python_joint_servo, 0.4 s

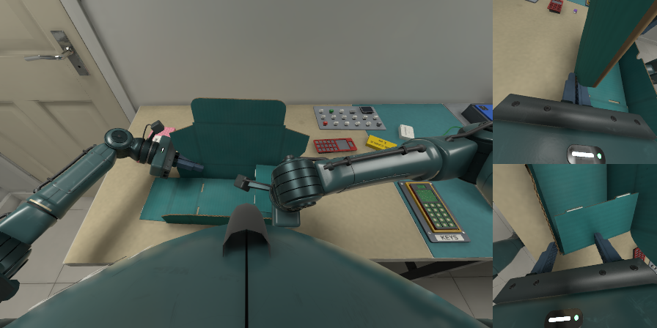R joints 71 31 -97 131 49 -93 13, 330 -76 83, 31 -1 -95, 95 -3 31, 71. L joints 29 39 -37 81 110 -70 -82, 466 137 60, 0 -89 -45, -100 0 1, 2. Torso joints 415. Base. Head 0 52. Camera 103 0 536, 62 0 -79, 0 -100 0
right.servo_j([1.235, 0.537, -1.693, 2.289, 0.856, -1.621, 0.232])
right.gripper.move(0.071)
left.servo_j([0.506, 0.687, -0.642, 1.417, 1.915, -1.226, -1.429])
left.gripper.move(0.002)
torso.move(0.415)
base.move(0.000, 0.000, 0.000)
head.move(0.001, 0.908)

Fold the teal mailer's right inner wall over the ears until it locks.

right.servo_j([1.237, 0.506, -1.650, 2.205, 0.960, -1.593, 0.173])
right.gripper.move(0.068)
left.servo_j([0.502, 0.683, -0.656, 1.416, 1.887, -1.208, -1.421])
left.gripper.move(0.001)
head.move(0.002, 0.908)
